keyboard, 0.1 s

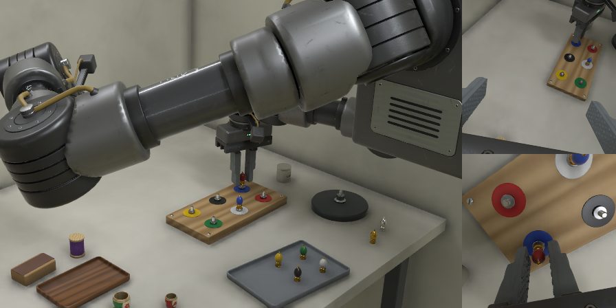R 46 723 1470, 0 100 0, -87 0 -49, 21. L -190 529 1213, 28 61 74, 90 11 -43, 110. Base. Camera 771, 1 42 91, 100 -3 0

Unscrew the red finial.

R> e12
